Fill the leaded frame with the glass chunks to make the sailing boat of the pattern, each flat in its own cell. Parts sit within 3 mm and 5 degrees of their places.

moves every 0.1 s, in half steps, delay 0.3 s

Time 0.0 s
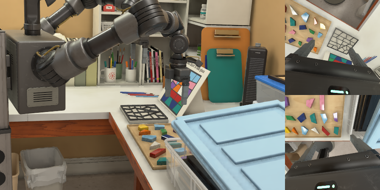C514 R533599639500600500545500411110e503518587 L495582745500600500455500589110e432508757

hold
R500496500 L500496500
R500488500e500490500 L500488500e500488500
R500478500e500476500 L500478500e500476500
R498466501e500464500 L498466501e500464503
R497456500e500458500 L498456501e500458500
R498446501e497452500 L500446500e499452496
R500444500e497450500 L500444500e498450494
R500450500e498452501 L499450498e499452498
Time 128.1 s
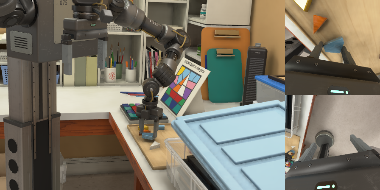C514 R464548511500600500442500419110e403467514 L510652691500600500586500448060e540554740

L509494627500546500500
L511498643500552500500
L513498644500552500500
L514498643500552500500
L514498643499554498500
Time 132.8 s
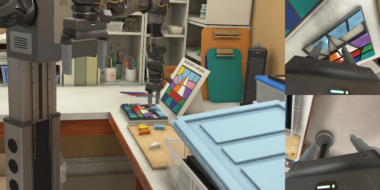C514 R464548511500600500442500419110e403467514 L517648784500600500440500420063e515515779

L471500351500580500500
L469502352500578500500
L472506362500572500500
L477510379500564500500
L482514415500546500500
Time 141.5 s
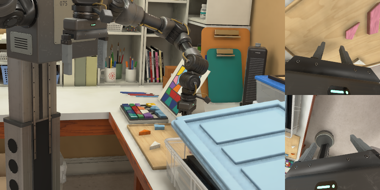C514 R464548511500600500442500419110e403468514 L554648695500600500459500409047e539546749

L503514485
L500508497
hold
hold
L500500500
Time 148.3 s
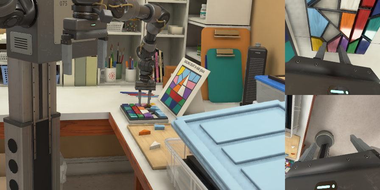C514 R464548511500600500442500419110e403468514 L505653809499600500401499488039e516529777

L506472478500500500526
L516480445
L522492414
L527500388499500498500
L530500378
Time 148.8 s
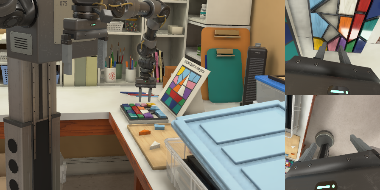C514 R464548511500600500442500419110e403468514 L506648806499600500401499488040e515523778

L532498372500502500500
L532498372
L532500372
L532502372
L532500372
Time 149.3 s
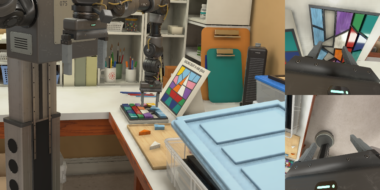C514 R464548511500600500442500419110e403468514 L513647777500600500401500489065e515515778

L532502374500502500500
L531506383
L526510396
L517514427
L508516458
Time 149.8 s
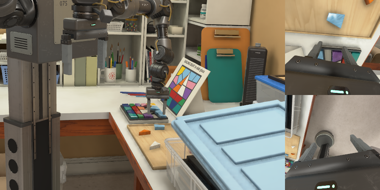C514 R464548511500600500442500419110e403468514 L521648746500600500401500490065e519521776

L503512485
L502506496499500498500
L500502500
L498502501
hold
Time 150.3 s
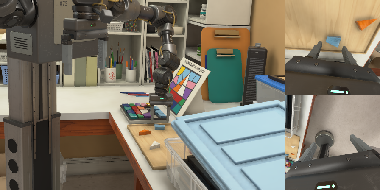C514 R464548511500600500442500419110e403468514 L524651732500600500400500490065e524531771

hold
hold
L500512500
L500526500
L498530501
L500524500
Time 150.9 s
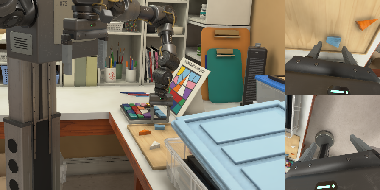C514 R464548511500600500442500419110e403468514 L524651732500600500400500490065e524531771

L500514500
L499508498500500500460
L500502500500500500460
L500500500500500500460
hold
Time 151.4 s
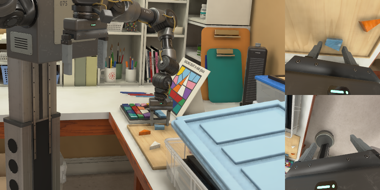C514 R464548511500600500442500419110e403468514 L524657732500600500400500490065e524535769

L500500500500500500460
L500500500500500500490
L500498500500500500490
L500490500500500500490
L500478500
L498456501
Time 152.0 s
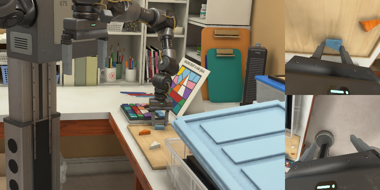C514 R464548511500600500442500419110e403468514 L524657732500600500400500490050e524535769

L498438507500498500500
L495444526500488500500
L487464553500476500500
L479484584500462500500
L475494608500450500500
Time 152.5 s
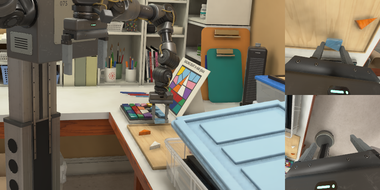C514 R464548511500600500442500419110e403468514 L524646734500600500401500487050e522526773

L470500624500444500500
L469500627500444500500
L471498629500444500500
L472498625500444500500
L469498627500442500500
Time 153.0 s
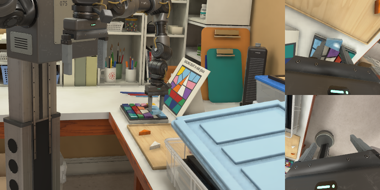C514 R464548511500600500442500419110e403468514 L518645757500600500412500452050e517516777

L471500626500444500500
L473504619500448500500
L475508605502454499500
L481510573502468499500
L491512540502482499500
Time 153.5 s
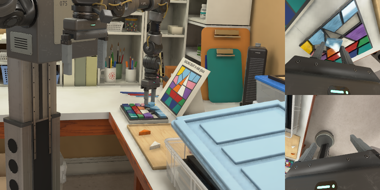C514 R464548511500600500442500419110e403468514 L511645792499600499449499414050e515514778

L497510515500492500500
L498506504
hold
hold
hold
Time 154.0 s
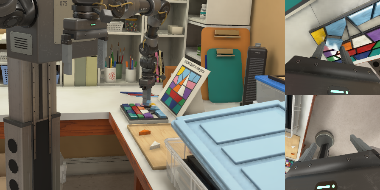C514 R464548511500600500442500419110e403468514 L508647802500600500463499407050e515519778

L500510500
L500520500503500500500
L499522498
L499518498
L500512500
L500508500
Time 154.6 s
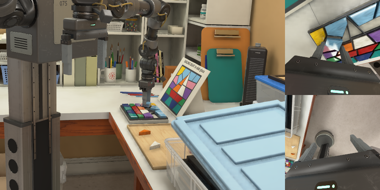C514 R464548511500600500442500419110e403468514 L508650802500600501463500407050e516522778

L500504500
L499502498500500500510
L498500501500500500508
L498500501
hold
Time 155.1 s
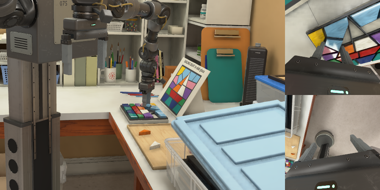C514 R464548511500600500442500419110e403468514 L508653802500600501463501407050e516525777

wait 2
L500492500
L500484497
L501474489500498500500
L501472472500494500485
L501480436499484498500
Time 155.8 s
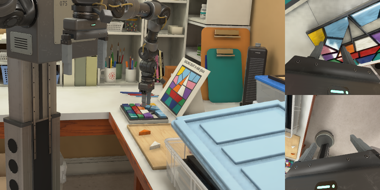C514 R464548511500600500442500419110e403468514 L508652802500600501463501407058e516524778

L499492397499474498500
L499500367500466500500
L499500354500462500500
L498500347498460501500
L498500350498460501500
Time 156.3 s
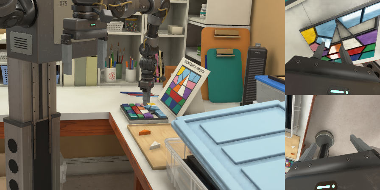C514 R464548511500600500442500419110e403468514 L508648790500600500473500404042e515516778

L500500349498462501500
L500500349500462500500
L500500349500460500500
L499502352500460500500
L500506359498464501500e549590439
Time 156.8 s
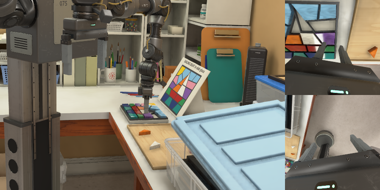C514 R464548511500600500442500419110e403468514 L508648753500600500507500400043e517519777

L500510376500468500500
L503514412500478500500
L498516451500486500500
L498514481
L496508495
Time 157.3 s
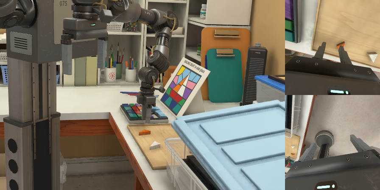C514 R464548511500600500442500419110e403468514 L508648717500600500538500407043e527539765

hold
hold
hold
L500514500
L500526500
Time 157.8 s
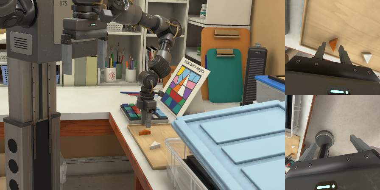C514 R464548511500600500442500419110e403468514 L507651711500600500543500410043e530545760

L498530501
L501524502
L500516500
L500508500500500500460
L500502500500500500460
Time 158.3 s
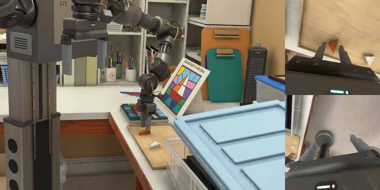C514 R464548511500600500442500419110e403468514 L507655711500600500543500410043e530547759

L500500500500500500460
L500500500500500500467
hold
hold
L500498500
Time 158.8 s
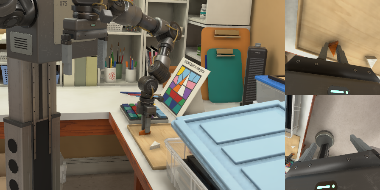C514 R464548511500600500442500419110e403468514 L507657711500600500543500410027e530549759

L500490500
L500478500
L500456500
L499438506500494500500
L500444526500478500500
L501464550500458500500
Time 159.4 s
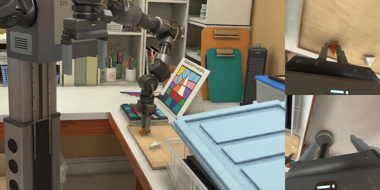C514 R464548511500600500442500419110e403468514 L507654711500600500543500410027e530547759

L502484582501432502500
L502494604500412500500
L503500619500402500500
L503500622500398500500
L504498620500398500500
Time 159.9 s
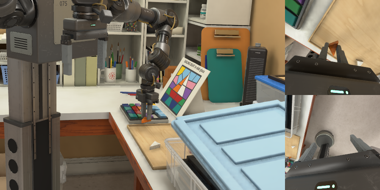C514 R464548511500600500442500419110e403468514 L508645723500600500572501430027e526535768

L504498620500398500500
L504498620499398498500
L503500622500398500500e478464514
L503500622500398500500
L505500618500400500500
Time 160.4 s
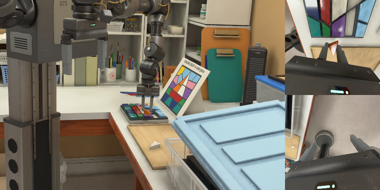C514 R464548511500600500442500419110e403468514 L509645753500600500599500511027e517518777

L501502613502404499500
L503506599502416499500
L501512567500442500500
L502512539500466500500
L501510514500486500500
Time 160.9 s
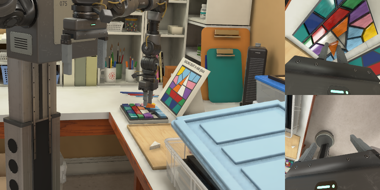C514 R464548511500600500442500419110e403468514 L509645784500600500551500586027e513513779

L499506506
hold
hold
hold
L499510498
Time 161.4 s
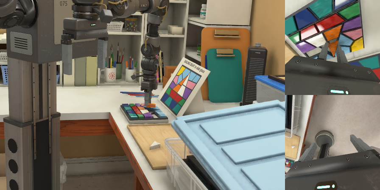C514 R464548511500600500442500419110e403468514 L510648790500600500537500593027e514516779

L499520498501498502500
L499524498
L500520500
L500512500
L500508500
hold
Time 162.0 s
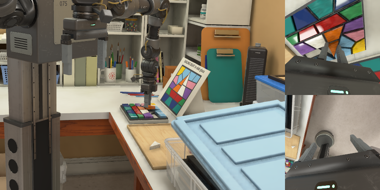C514 R464548511500600500442500419110e403468514 L510651789499600500536500593027e515519778

L498502501500500500510
L500500500500500500507
hold
L500500500
hold
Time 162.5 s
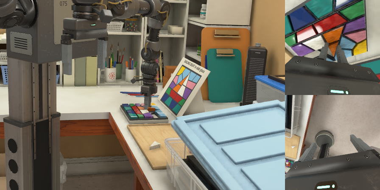C514 R464548511500600500442500419110e403468514 L510653789499600500536500593027e516521778

hold
hold
L500492500
L500484497500502500500
L501474492500508500500
L501472482500520500513
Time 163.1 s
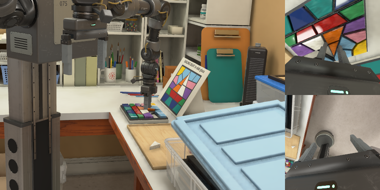C514 R464548511500600500442500419110e403468514 L509653790499600500536500593034e516521778

L504480459500546500500
L506492435500574500500
L508498415500596500500
L508500405498608501500
L507500401498612501500
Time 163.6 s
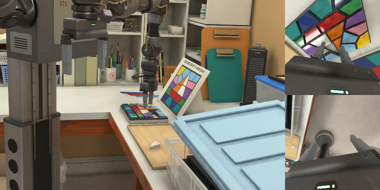C514 R464548511500600500442500419110e403468514 L510648784499600500555500583047e514515779

L509500400498612501500
L508500403500610500500
L508500403500612500500
L507500401500612500500
L508500403498610501500
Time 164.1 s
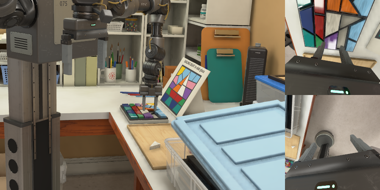C514 R464548511500600500442500419110e403468514 L512647760499600500600501505047e516516778

L508500403498610501500
L508500403498610501500
L507500401500612500500
L507502401499612498500e540556454
L509500400500612500500e547558443
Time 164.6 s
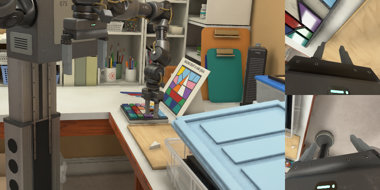C514 R464548511500600500442500419110e403468514 L514647736499600500561501421047e520525774

L511500403500612500500
L507500401500612500500
L507500401500612500500
L508500403500610500500
L508500403500610500500e547544403
